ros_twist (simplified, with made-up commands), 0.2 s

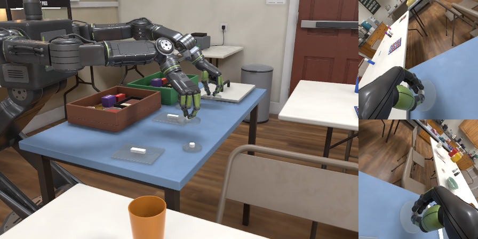R 671 -157 74, 0 -2 -100, 87 -49 1, 6, tips 15 35 124, 23 55 125, 6 58 125, -10 41 60, -22 41 55. L 693 167 61, 1 0 -100, -100 -6 -1, 7, tips 15 -39 124, 24 -61 125, 6 -60 125, -10 -40 61, -21 -40 55. Base. Camera 888 -1142 417, -23 91 -34, 97 24 -1

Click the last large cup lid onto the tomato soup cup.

right_twist: {linear: {x: -0.232, y: 0.037, z: 0.101}, angular: {x: 0.04, y: -0.01, z: -0.40}}
right_gripper: {position: 0.000}
right_thumb: {thumb_x: 0.000, thumb_y: 0.000, thumb_z: 0.000}
right_index: {index_x: 0.000, index_y: 0.000, index_z: 0.000}
right_middle: {middle_x: 0.000, middle_y: 0.000, middle_z: 0.000}
right_ring: {ring_x: 0.000, ring_y: 0.000, ring_z: 0.000}
right_little: {little_x: 0.000, little_y: 0.000, little_z: 0.000}
left_twist: {linear: {x: -0.139, y: 0.026, z: 0.152}, angular: {x: 0.00, y: -0.01, z: 0.16}}
left_gripper: {position: 0.000}
left_thumb: {thumb_x: 0.000, thumb_y: 0.000, thumb_z: 0.000}
left_index: {index_x: 0.000, index_y: 0.000, index_z: 0.000}
left_middle: {middle_x: 0.000, middle_y: 0.000, middle_z: 0.000}
left_ring: {ring_x: 0.000, ring_y: -0.004, ring_z: -0.007}
left_little: {little_x: -0.001, little_y: -0.004, little_z: -0.005}
cmd_vel: {linear: {x: 0.000, y: 0.000}, angular: {z: 0.00}}
